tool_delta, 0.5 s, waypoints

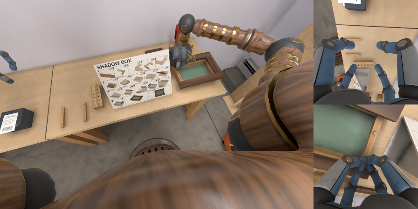R 147 639 594, 0 100 0, -98 0 19, 2, tips 0 -11 179, 10 0 179, 0 11 179, -12 0 179. L -687 418 333, 0 100 0, -89 0 45, 86, tips 0 53 179, 53 0 178, 0 -53 179, -53 0 179. Base. Camera 743, 0 91 42, 100 0 0

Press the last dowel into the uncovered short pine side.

R500500507500500500498t500508495i489500494m500488492r513499493 L500500500500500500501i500500500m500500500r500500500 B500500501
